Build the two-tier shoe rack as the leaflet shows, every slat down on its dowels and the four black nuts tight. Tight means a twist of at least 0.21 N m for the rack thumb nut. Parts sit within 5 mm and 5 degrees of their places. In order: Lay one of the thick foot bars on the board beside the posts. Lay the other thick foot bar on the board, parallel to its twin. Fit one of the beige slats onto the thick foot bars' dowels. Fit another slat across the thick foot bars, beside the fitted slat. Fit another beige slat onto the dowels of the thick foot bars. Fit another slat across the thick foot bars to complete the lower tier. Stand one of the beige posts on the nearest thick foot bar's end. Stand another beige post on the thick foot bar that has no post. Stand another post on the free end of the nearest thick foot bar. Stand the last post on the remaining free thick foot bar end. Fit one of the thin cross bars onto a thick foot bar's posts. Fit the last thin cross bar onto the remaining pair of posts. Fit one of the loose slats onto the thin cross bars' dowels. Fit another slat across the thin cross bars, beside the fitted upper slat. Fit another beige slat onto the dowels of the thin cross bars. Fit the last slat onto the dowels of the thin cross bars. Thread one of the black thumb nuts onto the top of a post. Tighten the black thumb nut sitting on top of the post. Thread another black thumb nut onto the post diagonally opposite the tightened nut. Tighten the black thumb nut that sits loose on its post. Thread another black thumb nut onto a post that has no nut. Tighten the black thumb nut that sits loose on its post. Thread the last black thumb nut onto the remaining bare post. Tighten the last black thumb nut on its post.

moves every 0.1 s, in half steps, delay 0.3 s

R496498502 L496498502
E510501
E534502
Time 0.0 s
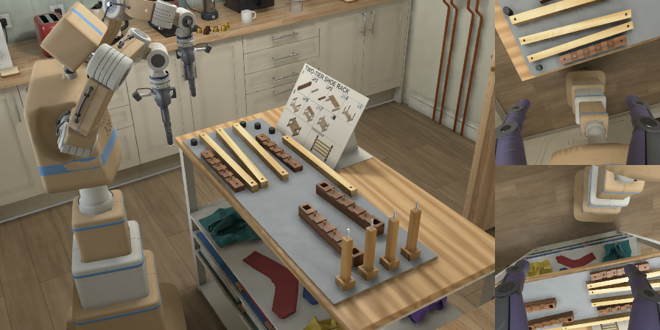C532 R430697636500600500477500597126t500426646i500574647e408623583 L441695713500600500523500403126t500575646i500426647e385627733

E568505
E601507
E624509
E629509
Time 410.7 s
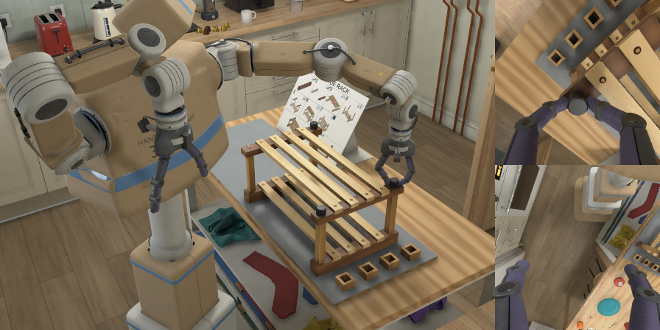C532 R460653489500600500559500581126t500426646i500574647e411584465 L597724592500600500403500523020t500519645i500482646e550637615

L494496500500606500500
L494496500500606500500e498502490
L494494502500606500500
L494496502500604500500e498508490
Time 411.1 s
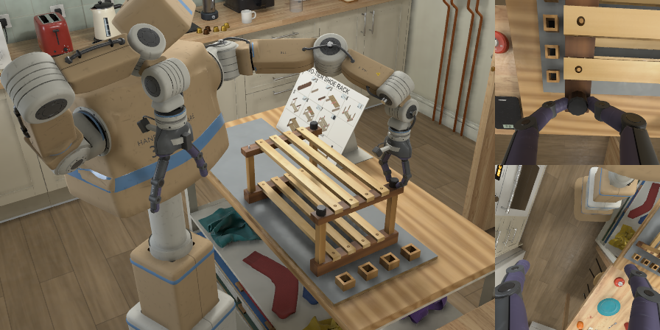C532 R460653489500600500559500581126t500426646i500574647e411584465 L597724592500600500454500589020t500519645i500482646e550635616

L494496500500606500500
L494496500500604500500e498506488
L494496500500606500500e500506488
L494496502500604500500e500504490
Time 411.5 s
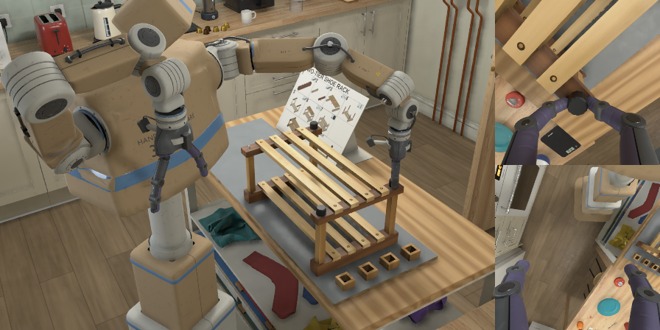C532 R460653489500600500559500581126t500426646i500574647e411584464 L597724592500600500529500596020t500519645i500482646e550635616

L494496500500604498500e500508492
L494496500500606498500
L494496500500608500500
L492496500502594500500e498504488
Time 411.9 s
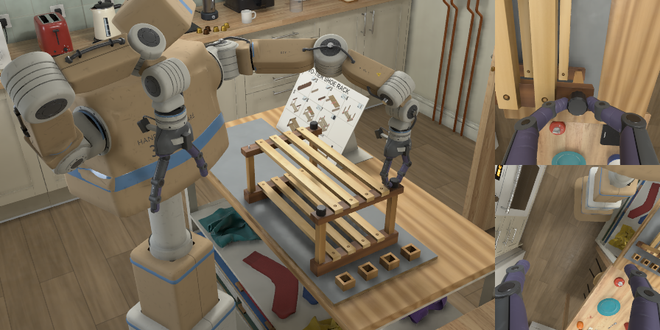C532 R460653489500600500559500581126t500426646i500574647e411584464 L597725592499600500587501549020t500518645i500482646e550635615

L492496500500566500500e500510492
L492496500500542500500
L494494500500532500500
L492496500500530500500
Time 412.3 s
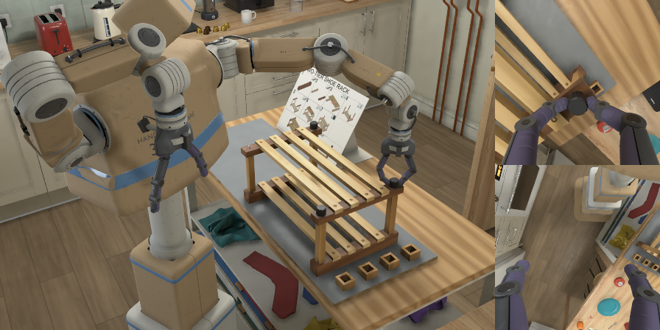C532 R460653489500600500559500581126t500426646i500574647e411584464 L597725592500600500597500476020t500519645i500482646e550635615

L492496500500530500500e498506490
L492496500500530500500e498508490
L492496500500532500500e500508490
L492496500500532500500e502504492
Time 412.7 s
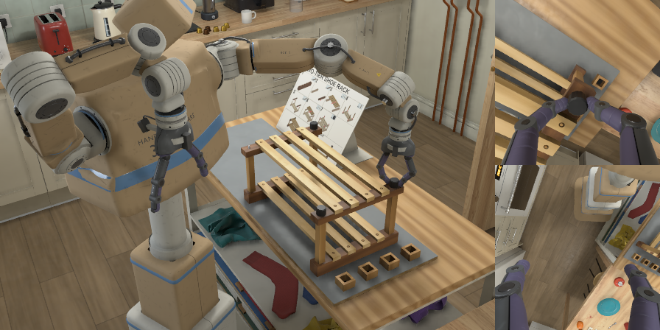C532 R460653489500600500559500581126t500426646i500574647e411584464 L597725592500600500587500451020t500519645i500482646e550635615

L492496500500530500500e502504492
L492494500500528500500e502504490
L492496500500520500500
L492496500500514500500
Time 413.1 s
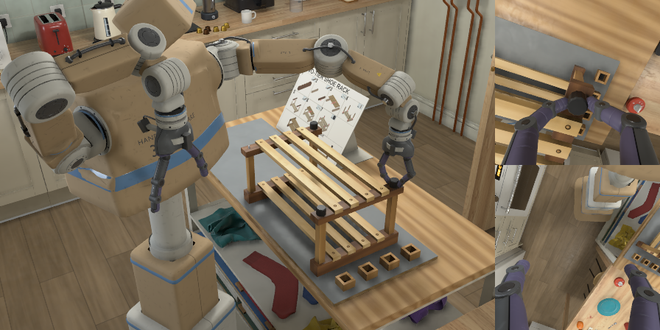C532 R461653489500600500559500581126t500426646i500574647e411584464 L597725592500600500574500433020t500519645i500482646e550635615

L492496500500512500500
L492496500500510498500
L492496500500510498500
L492496500500512500500
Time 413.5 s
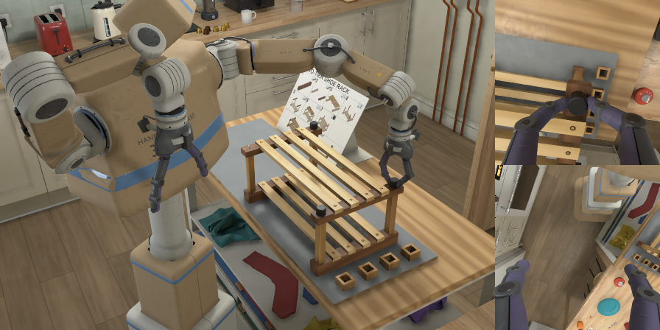C532 R460653489500600500559500581126t500426646i500574647e411584464 L597725592499600500563500422020t500519645i500482646e550635615

L492496500500512500500
L494496500500510500500
L492496500500510500500e500512490
L492496500500512500500
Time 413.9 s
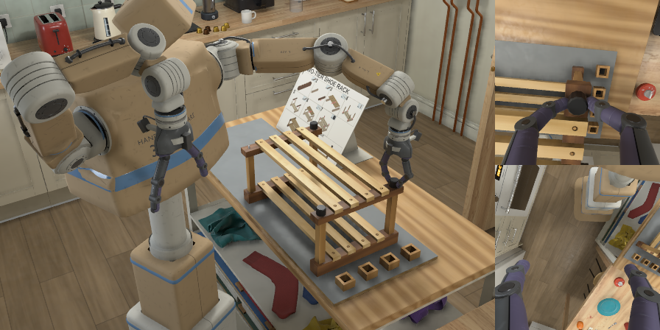C532 R460653489500600500559500581126t500426646i500574647e411584464 L597725592500600500557500418020t500519645i500482646e550635616

L492496500500512500500
L494496500500498500500
hold
hold
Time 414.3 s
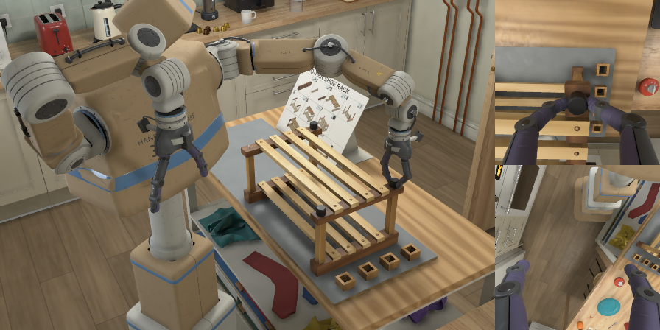C532 R460653489500600500559500581126t500426646i500574647e411584464 L597725592500600500551500414020t500519645i500482646e550635616

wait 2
Lt500475488i500538478
Lt500490496i500516494
Lt500501500i500499500
Lt500503500i500497500
Lt500504500i500496500
Lt500508500i500491500
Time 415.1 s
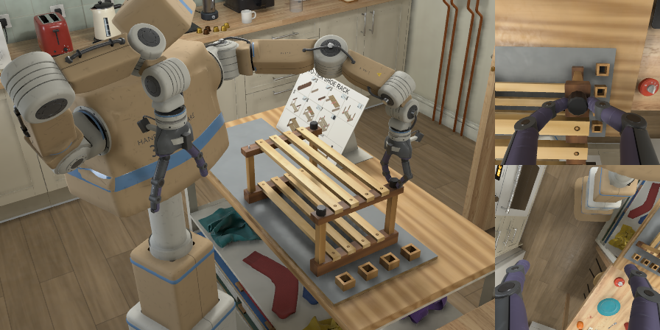C532 R460653489500600500559500581126t500426646i500574647e411584464 L597725592500600500552500415021t500519645i500482646e550636615

Lt500508501
Lt500504501i500495500
L494494502
L494484502
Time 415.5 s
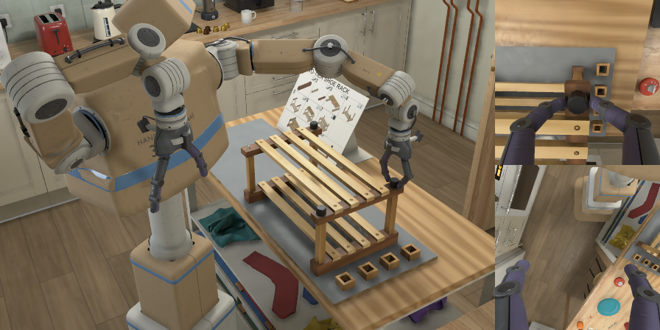C532 R460653489500600500559500581126t500426646i500574647e411584464 L597724592500600500552500415034t500526645i500475646e550636615

L494470502500498498500
L488458502498480496500
L480454506494458494500
L474462510490442492500
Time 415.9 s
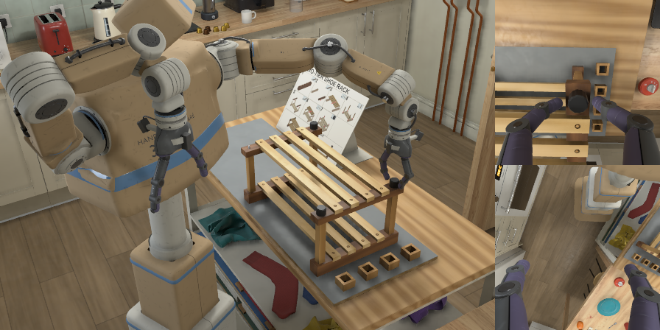C532 R460653489500600500559500581126t500426646i500574647e411584465 L597723592500600500552500415040t500528646i500472646e550635616

L472476512486430490500
L472486512484426492500
L472488510484426494500
L472488508482426496500
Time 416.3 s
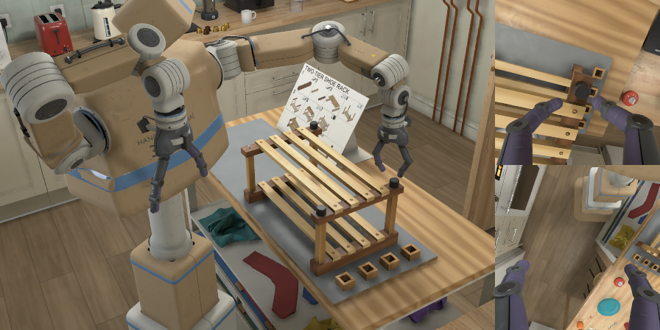C532 R460653489500600500559500581126t500426646i500574647e411584464 L594715594506600496576493436039t500528646i500472646e550630628

L470486508480424496500
L470486510478426498500
L470486512474426498500
L472488510474428500500e480506550
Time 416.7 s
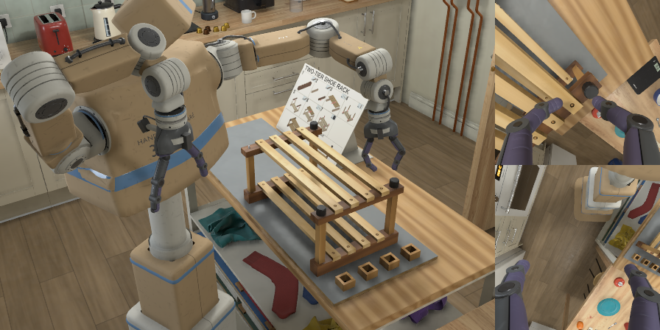C532 R460653489500600500559500581126t500426646i500574647e411584464 L589713596515598489598483486039t500528646i500472646e548632643

L472488510472428502500e480502542
L472488510470428502500
L474488508470432504500
L478488506476446504500
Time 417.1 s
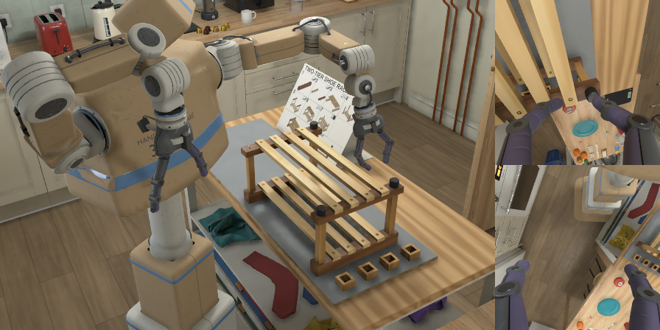C532 R460653489500600500559500581126t500426646i500574647e411584464 L584711598525595483590484540039t500528646i500472646e544634655

L482490504482460504500
L488494502490478502500
hold
hold
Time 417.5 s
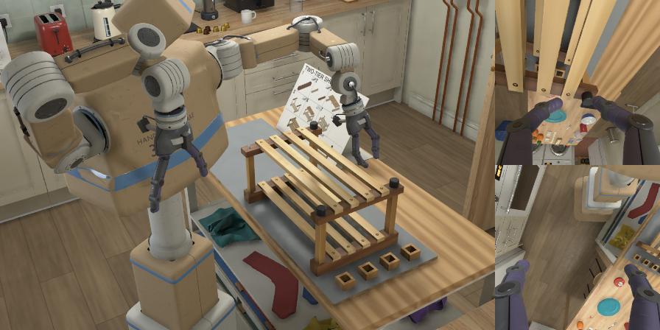C532 R460653489500600500559500581126t500426646i500574647e411584464 L580709599532592477564497577039t500528646i500472646e539636664

hold
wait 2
L498496500
hold
hold
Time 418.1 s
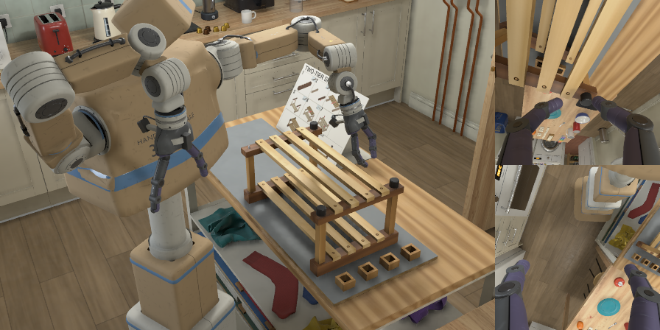C532 R460653489500600500559500581126t500426646i500574647e411584464 L579709600533592477559500581039t500528646i500472646e538636665

hold
B499500500
B496501499
B492502498
B487503496
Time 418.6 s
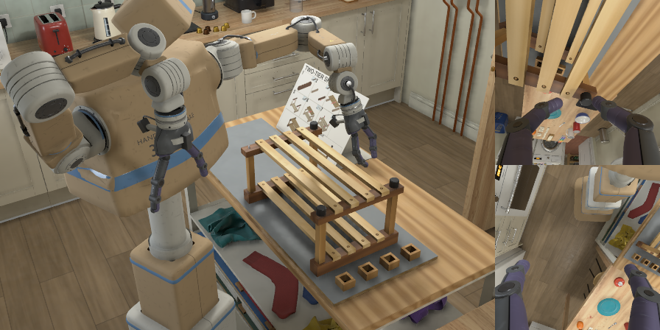C532 R460653489500600500559500581126t500426646i500574647e411584464 L580709600533592477559500581039t500528646i500472646e538636665

B481504495
B476505494
B471506492
B467507491
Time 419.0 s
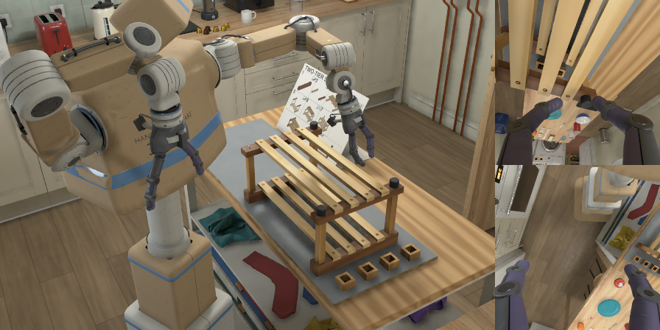C532 R457653492500600500560500580126t500426646i500574647e408584467 L577709601532592476559500580039t500528646i500472646e537636667

B462509490
B458510489
B454510487
B450511486
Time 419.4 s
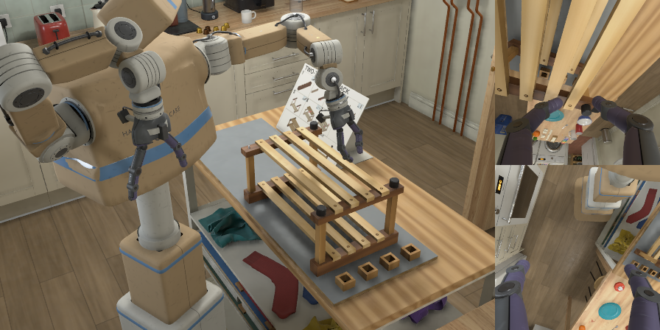C532 R446653501500600500562500579126t500426646i500574647e398584476 L569709608532592476561500579039t500528646i500472646e531636674

B446512486
B442513485
B440514484
B436515483
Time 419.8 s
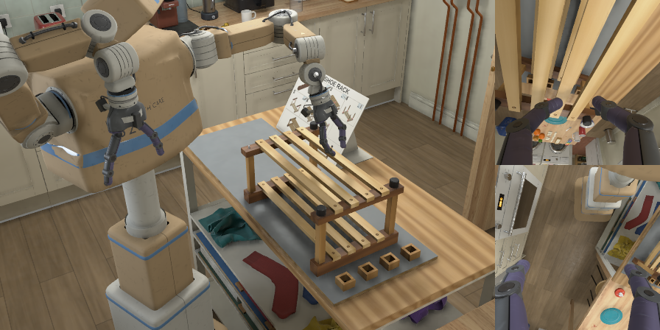C532 R431653516500600500565500576126t500426646i500574647e382584492 L557709618531592474564500577039t500528646i500472646e522636685

B434515482
B432516482
B431516482
L498498498 B428517481
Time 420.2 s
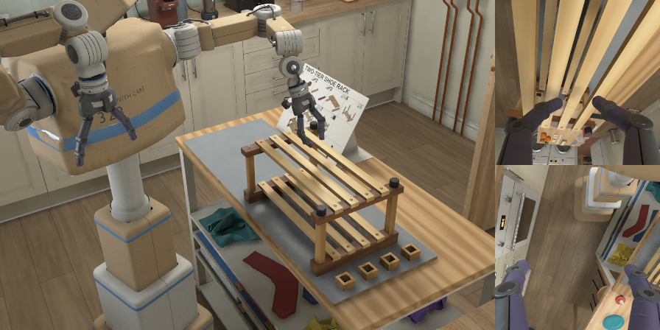C532 R411653536500600500568500573126t500426646i500574647e362584515 L542709632530592473568500573039t500528646i500472646e510636700

B426517480
B426517480
B424518479
B425517480
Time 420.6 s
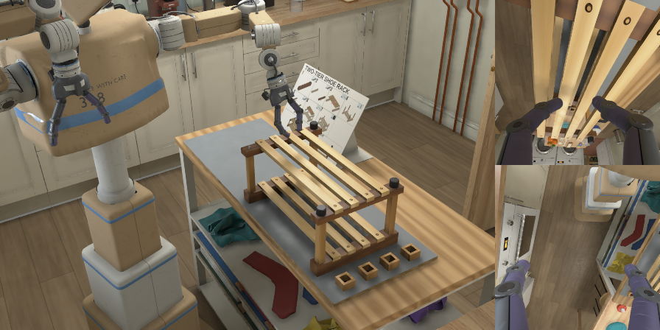C532 R389653561500600500572500569126t500426646i500574647e339584542 L526709649528592471572500570039t500528646i500472646e498636719

B425517480
B424518480
B425518480
B426517480
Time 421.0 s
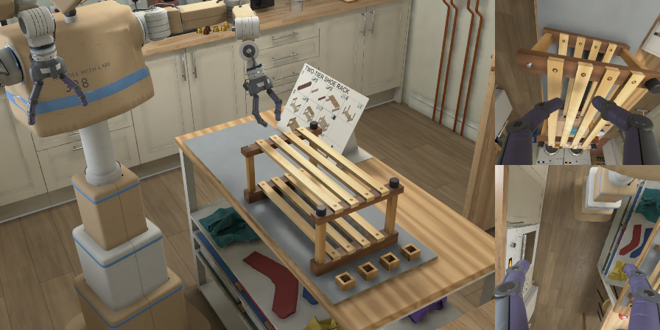C532 R368653588500600500576500565126t500426646i500574647e317584572 L509709669526592470576500565039t500528646i500472646e486636739

B427517480
B428517481
B431516481
B433515482
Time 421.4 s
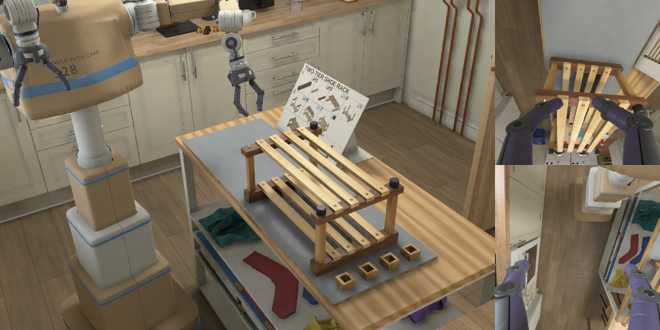C532 R348653617500600500580500560126t500426646i500574647e296584603 L494709688525592468579500561039t500528646i500472646e475636760

B435515483
B438514483
B442513484
B446513486
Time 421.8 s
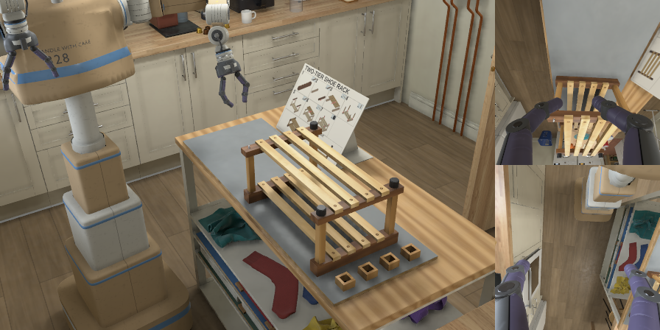C532 R333653640500600500583500556126t500426646i500574647e279584634 L483709705523592467582500557039t500528646i500472646e466636780

B447512486
B453511487
B456510488
B460509490
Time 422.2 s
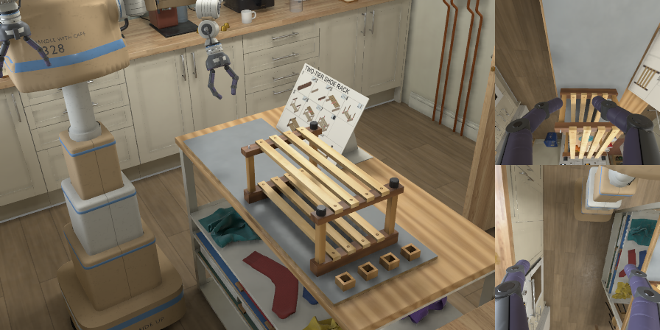C532 R319653667500600500585500552126t500426646i500574647e266584660 L471709724521592466585500552039t500528646i500472646e459636798

B464508491
B471506492
B475505493
B479505494
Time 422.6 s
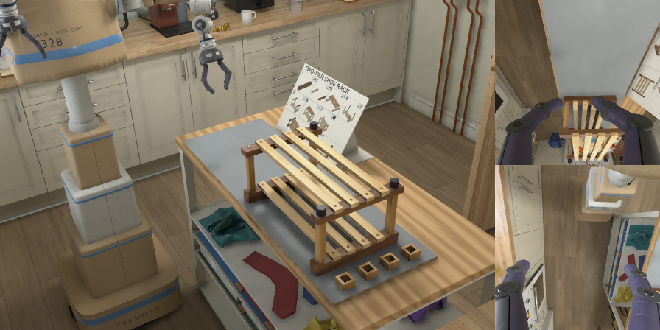C532 R310653685500600500587500549126t500426646i500574647e256584681 L464709737520592465587500550039t500528646i500472646e454636812

B484504496
B490502497
B495501498
B497502500
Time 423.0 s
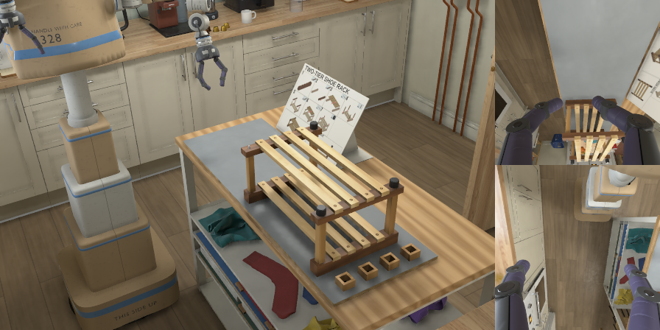C532 R305653695500600500588500547126t500426646i500574647e251584693 L460709744519592465588500548039t500528646i500472646e452636819

B493507500
B487513500
B480520500
B473527500
